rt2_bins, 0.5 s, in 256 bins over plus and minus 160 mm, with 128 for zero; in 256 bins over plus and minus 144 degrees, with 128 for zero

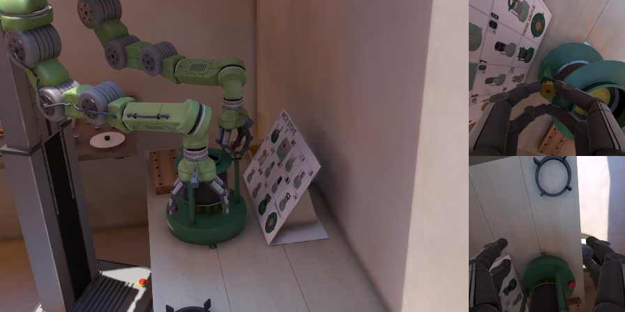R 611 -379 248, 0 0 -100, -96 -27 0, 119, tips 19 -67 146, 18 68 147, -18 67 147, -18 -68 147. L 618 -54 243, 0 0 -100, -66 -75 0, 16, tips 21 16 146, 18 -15 145, -18 -5 141, -18 5 141. Base. Camera 1012 -1472 1034, -23 84 -48, 97 26 -2

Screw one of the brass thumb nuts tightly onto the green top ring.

0 128 128 128 128 128 128 14 128 128 128 128 128 128 128 128 128 128 128 128 130 126 129 128 128 129 253 128 129 128 129 128 129 128 128 128 128 128 128 128 128 128
